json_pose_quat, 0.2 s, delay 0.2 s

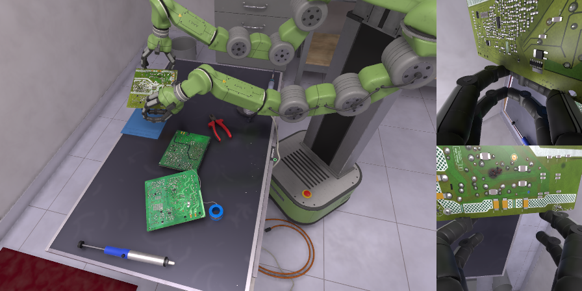R 586 -488 183, 22 -11 -97, 84 -47 25, 80, tips 19 -47 146, 18 49 147, -18 48 147, -18 -48 147. L 723 -255 170, 71 -42 -57, -49 30 -82, 0, tips 18 5 144, 18 -4 145, -18 -6 145, -18 3 143. Camera 856 473 818, -32 -56 -77, -86 52 -2
{"right": {"position": [0.586, -0.488, 0.183], "rotation": [0.105, 0.856, 0.502, 0.068], "gripper": 0.080, "thumb": [0.019, -0.047, 0.146], "index": [0.018, 0.049, 0.147], "middle": [-0.018, 0.048, 0.147], "ring": [-0.018, -0.048, 0.147]}, "left": {"position": [0.723, -0.255, 0.170], "rotation": [0.232, -0.435, 0.774, -0.399], "gripper": 0.000, "thumb": [0.018, 0.005, 0.144], "index": [0.018, -0.004, 0.145], "middle": [-0.018, -0.006, 0.145], "ring": [-0.018, 0.003, 0.143]}}

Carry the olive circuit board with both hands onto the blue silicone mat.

{"right": {"position": [0.610, -0.534, 0.181], "rotation": [0.110, 0.850, 0.510, 0.076], "gripper": 0.082, "thumb": [0.020, -0.049, 0.147], "index": [0.018, 0.048, 0.146]}, "left": {"position": [0.734, -0.313, 0.173], "rotation": [0.238, -0.450, 0.763, -0.398], "thumb": [0.018, -0.019, 0.129], "index": [0.018, 0.032, 0.118], "middle": [-0.018, 0.031, 0.118], "ring": [-0.018, -0.030, 0.119]}}
